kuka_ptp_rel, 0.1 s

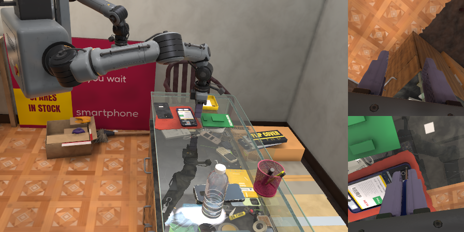R joints 112 33 -130 77 -67 23 -14, 586 -312 1025, 0 0 -100, -56 -83 0, 9. L joints 122 42 -126 109 -69 18 63, 474 253 1062, 0 -1 -100, 100 0 0, 50. Torso joints 460. Base. Camera -258 -1244 1723, 52 69 -50, 82 -56 9

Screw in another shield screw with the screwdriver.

R: PTP_REL {A1 -0.74, A2 0.28, A3 1.44, A4 -0.34, A5 -0.96, A6 -0.72, A7 -13.82}
R: GRIP(0.0)
